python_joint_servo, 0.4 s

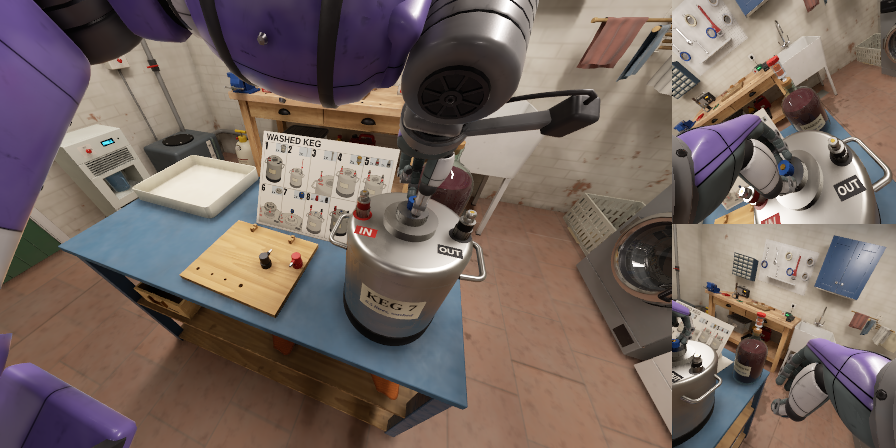R joints 123 95 -63 122 -79 64 -151, 436 -314 392, 17 32 -93, 97 10 21, 20, tips 15 29 125, 24 64 125, 6 64 125, -10 40 66. L joints 151 23 -104 115 80 -79 96, 483 -5 315, 0 -1 -100, -100 -6 0, 24, tips 15 -27 125, 24 -67 125, 6 -67 125, -10 -41 65. Torso joints 399. Base. Head 18 43. Camera 176 26 524, 70 23 -68, 32 -95 0
right.servo_j([2.138, 1.662, -1.099, 2.124, -1.377, 1.122, -2.642])
right.gripper.move(0.020)
right.move_thumb(0.015, 0.029, 0.125)
right.move_index(0.024, 0.064, 0.125)
right.move_middle(0.006, 0.064, 0.125)
right.move_ring(-0.010, 0.040, 0.066)
left.servo_j([2.642, 0.397, -1.811, 2.000, 1.389, -1.384, 1.683])
left.gripper.move(0.024)
left.move_thumb(0.015, -0.027, 0.125)
left.move_index(0.024, -0.067, 0.125)
left.move_middle(0.006, -0.067, 0.125)
left.move_ring(-0.010, -0.041, 0.065)
torso.move(0.399)
base.move(0.000, 0.000, 0.000)
head.move(0.322, 0.743)

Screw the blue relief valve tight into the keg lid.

right.servo_j([2.139, 1.662, -1.099, 2.123, -1.376, 1.122, -2.643])
right.move_index(0.023, 0.065, 0.125)
left.servo_j([2.653, 0.108, -1.861, 1.682, 1.665, -1.770, 2.317])
left.move_thumb(0.015, -0.029, 0.125)
left.move_index(0.024, -0.066, 0.125)
left.move_middle(0.006, -0.066, 0.125)
